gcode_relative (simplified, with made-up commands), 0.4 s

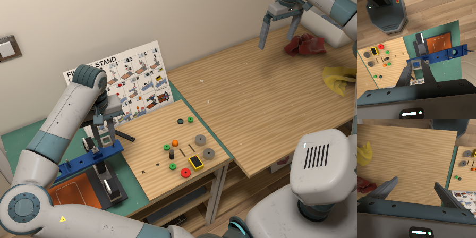R 682 -399 348, 0 0 -100, 0 100 0, 128. L 548 351 290, 0 -1 -100, 4 100 -1, 31. Camera -92 431 1123, 57 -30 -76, -44 -90 2

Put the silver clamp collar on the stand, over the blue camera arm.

T1 G91 G1 X0.1 Y0.8 Z0.2
T2 G91 G1 X12.1 Y25.8 Z-11.5 A-0.2 B-0.1 C4.2 S21.4
